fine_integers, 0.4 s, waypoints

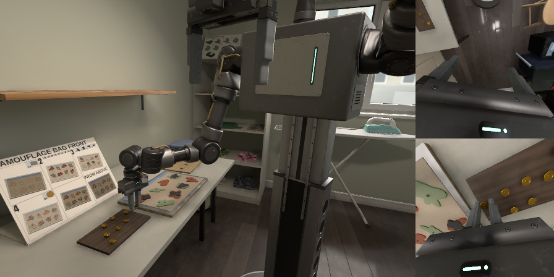R 432 -438 53, 0 0 -100, 98 21 0, 19. L 551 100 540, 0 0 -100, 0 100 0, 110. Base. Camera 803 311 524, -70 -67 -23, -70 72 2
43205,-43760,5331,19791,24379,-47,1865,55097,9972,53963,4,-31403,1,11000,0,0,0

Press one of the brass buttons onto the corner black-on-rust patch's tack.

36960,-49949,6359,19759,24392,-21,17,54955,9987,54001,11,-31411,-10,11000,14,0,10
